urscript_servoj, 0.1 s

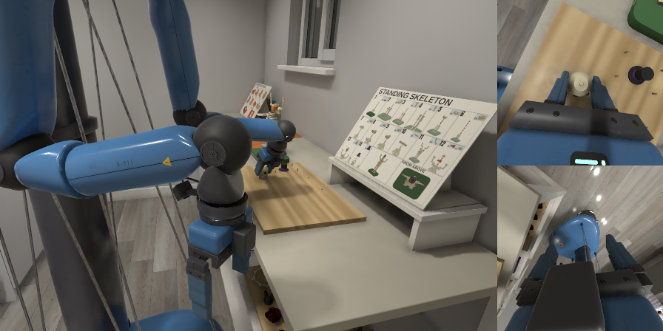R joints 5 -20 125 0 -105 18, 306 -235 138, -1 0 -100, -38 -92 0, 94. L joints 27 0 84 -33 -90 -79, 319 474 51, -33 45 -83, 81 59 0, 42. Torso joints 765. Base. Camera 381 -577 466, -11 93 -35, 99 12 2
servoj([0.0830, -0.3463, 2.1768, -0.0024, -1.8364, 0.3106]) # right
rq_move(0) # right
servoj([0.4706, 0.0020, 1.4647, -0.5814, -1.5725, -1.3802]) # left
rq_move(140) # left
set_torso([0.765])
set_base([0.000, 0.000, 0.0000])

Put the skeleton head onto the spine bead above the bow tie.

servoj([0.4705, -0.0028, 1.4923, -0.5814, -1.5910, -1.3922]) # left
rq_move(167) # left
